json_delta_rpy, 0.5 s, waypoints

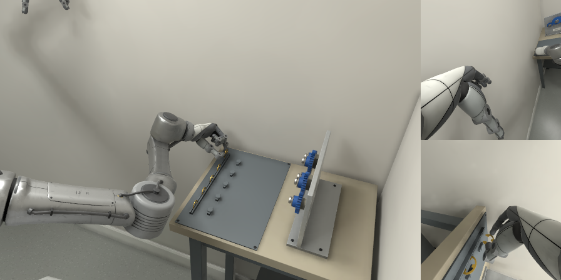R 788 -70 35, 51 -64 -58, 78 62 0, 9, tips 17 33 123, 18 70 124, 7 48 70, -11 45 62. L 396 405 450, 0 0 -100, -100 0 0, 104, tips 9 10 133, 25 -112 135, 6 -113 135, -11 -113 131. Base. Camera 280 -862 758, 40 71 -58, 87 -49 0

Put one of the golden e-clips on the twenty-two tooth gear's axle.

{"right": {"position": {"x": 3.2, "y": -16.4, "z": 8.3}, "rotation": {"roll": 8.5, "pitch": 6.3, "yaw": 0.0}, "grip": 0.00, "thumb": {"thumb_x": 1.0, "thumb_y": 5.5, "thumb_z": -1.5}, "index": {"index_x": 0.7, "index_y": -5.2, "index_z": -2.4}, "middle": {"middle_x": 0.0, "middle_y": 0.0, "middle_z": -0.1}, "ring": {"ring_x": 0.0, "ring_y": 0.0, "ring_z": -0.1}}, "left": {"position": {"x": 0.1, "y": 0.0, "z": 0.0}, "rotation": {"roll": 0.1, "pitch": -0.1, "yaw": 0.0}, "thumb": {"thumb_x": 0.0, "thumb_y": -0.1, "thumb_z": 0.0}}, "base": {"forward": 0.0, "left": -0.1, "turn_left": 0.0}}
